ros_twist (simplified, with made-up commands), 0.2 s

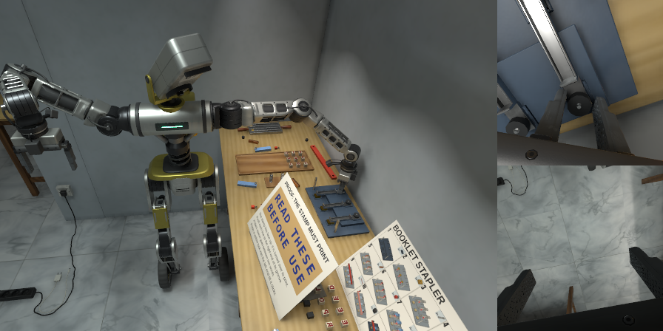R 317 -340 421, 0 0 -100, 0 100 0, 110. L 138 732 51, 0 0 -100, -80 60 0, 31. Base. Camera 1096 109 1009, -77 14 -63, 15 99 4

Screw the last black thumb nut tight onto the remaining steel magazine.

right_twist: {linear: {x: 0.000, y: 0.000, z: 0.000}, angular: {x: 0.00, y: 0.00, z: 0.00}}
right_gripper: {position: 0.110}
left_twist: {linear: {x: 0.002, y: 0.002, z: 0.001}, angular: {x: 0.00, y: 0.01, z: 0.04}}
left_gripper: {position: 0.038}
cmd_vel: {linear: {x: 0.000, y: 0.000}, angular: {z: 0.00}}
